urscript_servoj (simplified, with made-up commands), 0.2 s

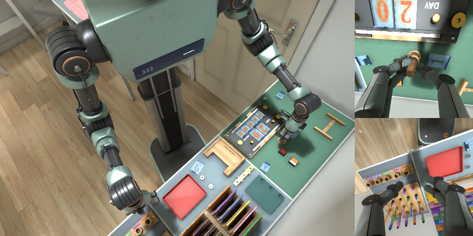R joints -5 11 113 12 -108 -85, 384 -278 200, 0 1 -100, 0 100 1, 43, tips 0 -31 146, 12 30 147, -12 30 147. L joints -8 30 83 35 -73 -80, 372 419 64, 5 -7 -100, -26 96 -8, 5, tips 0 11 144, 12 -12 146, -12 -9 146. Torso joints 910. Base. Camera 591 -154 1069, -48 15 -87, 45 89 -10
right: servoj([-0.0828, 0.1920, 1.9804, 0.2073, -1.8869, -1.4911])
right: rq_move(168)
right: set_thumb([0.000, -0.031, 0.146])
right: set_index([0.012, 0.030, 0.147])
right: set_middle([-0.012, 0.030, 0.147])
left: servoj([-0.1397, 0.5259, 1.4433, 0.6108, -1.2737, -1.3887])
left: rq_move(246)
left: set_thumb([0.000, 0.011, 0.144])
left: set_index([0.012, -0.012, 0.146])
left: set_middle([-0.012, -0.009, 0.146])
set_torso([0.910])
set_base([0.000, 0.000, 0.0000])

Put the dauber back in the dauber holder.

right: set_thumb([0.000, -0.030, 0.145])
left: rq_move(255)
left: set_thumb([0.000, 0.012, 0.144])
left: set_index([0.012, -0.011, 0.146])
left: set_middle([-0.012, -0.008, 0.146])
set_base([0.000, 0.000, -0.0001])
